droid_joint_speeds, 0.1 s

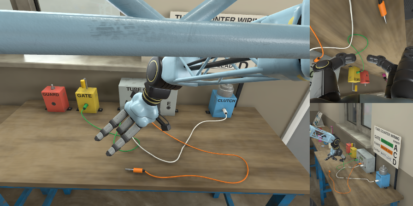R joints 47 88 60 116 -84 41 -120, 575 144 901, -8 42 -90, -100 -1 8, 27, tips 0 -26 158, 30 121 160, 0 24 160, -30 122 159. Torso joints 739. Base. Camera 237 -231 1342, 65 53 -54, 65 -76 4

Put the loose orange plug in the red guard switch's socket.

[0.35, 0.35, 0.09, -0.08, 0.02, 0.66, -1.40, 0.82, 0.000, 0.000, 0.000, 0.000, 0.000, 0.000, 0.000, 0.000, 0.000, 0.000, -0.011, 0.004, 0.038, 0.000, 0.000, 0.00]
